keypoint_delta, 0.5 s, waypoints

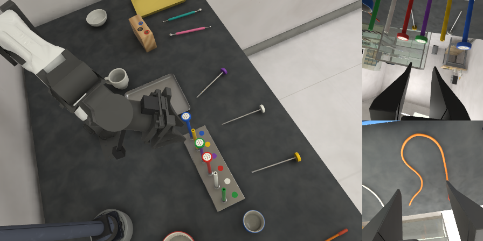R 195 606 -68, -1 100 2, -41 -2 91, 75. L -80 521 238, 83 56 9, -14 4 99, 35. Camera 723, -13 88 45, 99 14 0

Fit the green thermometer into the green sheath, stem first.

R500500500 L503520535520491429484485431
